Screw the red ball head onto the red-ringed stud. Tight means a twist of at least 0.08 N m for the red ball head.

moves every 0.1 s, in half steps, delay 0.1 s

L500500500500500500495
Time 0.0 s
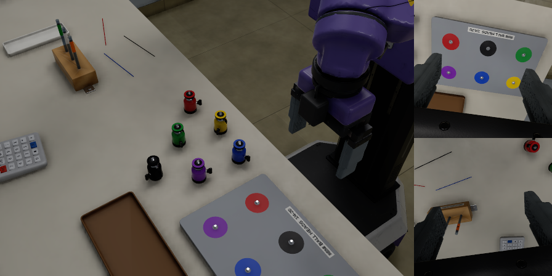C549 R461617461500600500554500416094e499593530 L537633358500600500553500415094e618573381

R495500509 L495502509500496500500
R487500520 L487504520500488500495
R476500542 L472510542500480500500
R464500560 L456516567500476500495
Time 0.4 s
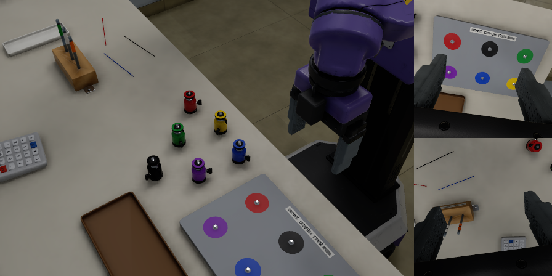C549 R460617463500600500554500416094e499593531 L536633360500600500557500418084e617572381

R460500563 L442520589500474500500
R466500552 L433524603500470500495e441488548
R481500533 L428526607500468500500e435492552
R492500516 L428528607502466501495e431496554
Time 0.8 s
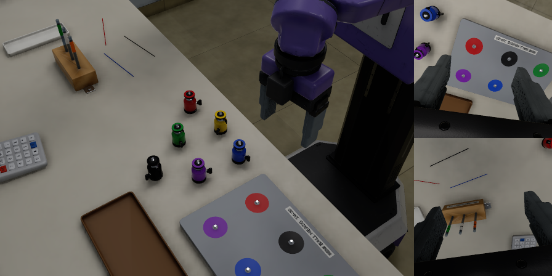C549 R454617473500600500554500416094e499593536 L526637375501600500570499428074e609569388

L427526609502466501500e430500560
L427526609501464503495e430506565
L426526611499464502500e429512567
L426526611499462502495
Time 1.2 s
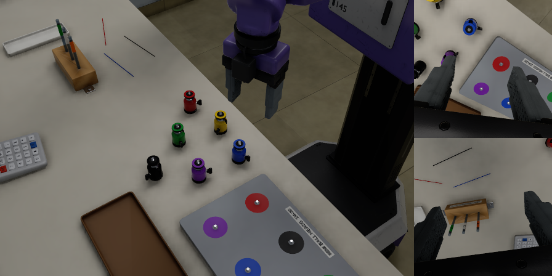C549 R453617474500600500554500416094e500593538 L513641393501600500583499444064e596569399

L426526611502462501500
L426528611502464501496
L427530609502464501500
L427534609499464502500e433552555
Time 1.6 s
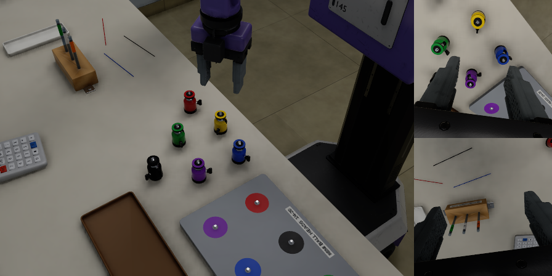C549 R453617474500600500554500416094e500593538 L500646412501600500593499464055e584573411

L444530586499472502500e446550517
L467518550e467540476
Le485528447
R502498496 Le491528435
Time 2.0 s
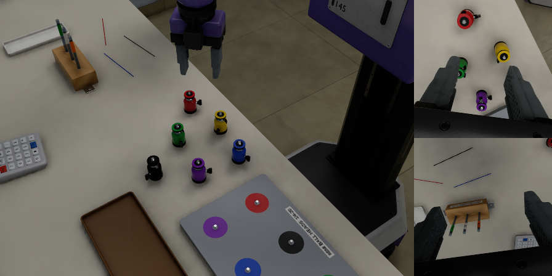C549 R453618475500600500554500416094e500593538 L491651426501600499598499478055e574582416

Le492532433
L500500500502500501500e490538436
L499502502502498501497e489542443
L485518519500492500500e476546476
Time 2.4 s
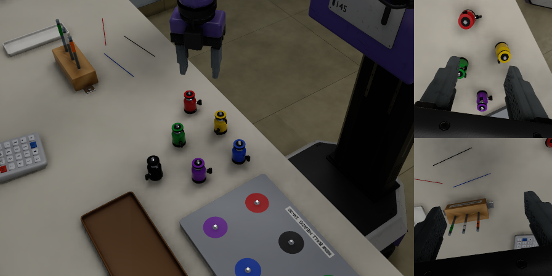C549 R453617474500600500554500416094e500593537 L491651426500600500598500478055e572587405

L467542546500482500500e461550523
L461564558500474500500e455550547
L466576552500472500500e463544544
L478568534499472502500e477532526
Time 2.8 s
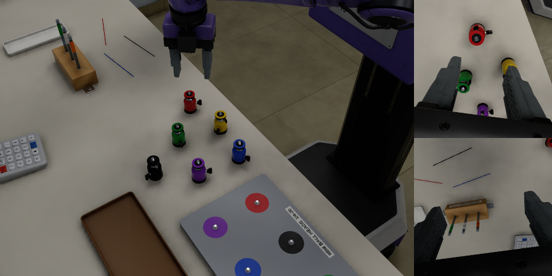C549 R453617474500600500554500416094e500593537 L487658432501600500599499489052e567595405

L490552515499476502500
L497532505501482503500
hold
L500504500500496500500
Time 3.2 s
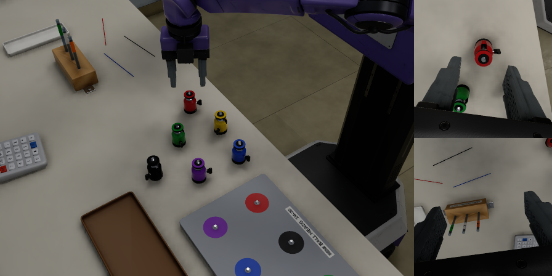C549 R453617474500600500554500416094e500593537 L485666435500600500600500502052e563600409

L500500500
hold
hold
L500510500500500500490
L500520500
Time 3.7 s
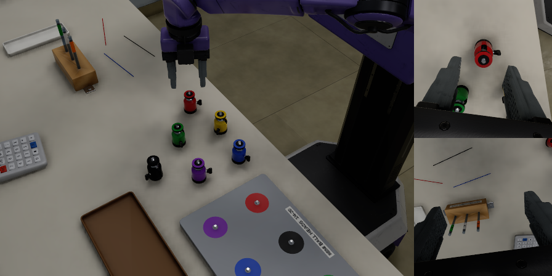C549 R453617474500600500554500416094e500593537 L485667435500600500600500503052e563600409

L502536501
L502544501
L502546501
L500540500
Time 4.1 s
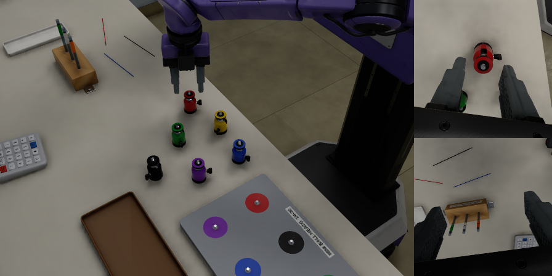C549 R453617474500600500554500416094e500593537 L485672436500600500600500503042e563601409

L500530500
L500518500
L500510500
hold
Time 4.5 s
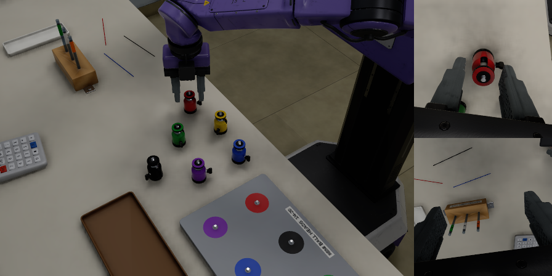C549 R453617474500600500554500416094e500593537 L485678436500600500600500503042e562604409

hold
L500500500502500501460
L502500501502500501460
L500500500500500500460
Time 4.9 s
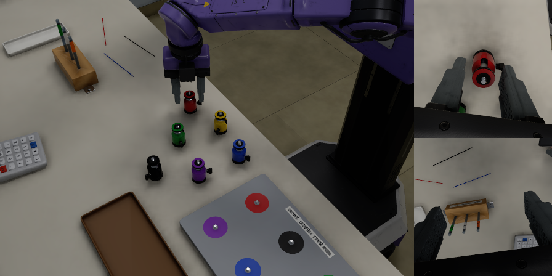C549 R453617474500600500554500416094e500593537 L485678436500600500600500503040e562604409

L500500500500500500500
hold
hold
L502484501
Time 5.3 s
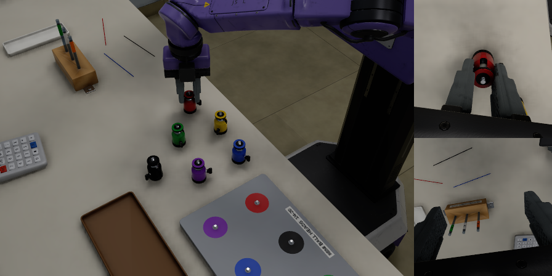C549 R453617474500600500554500416094e500593537 L485678436500600500600500503024e562604408

L503464499
L503430495500492500500e513472496
L508406484500484500500e520460492
L521408455500476500500e534450470
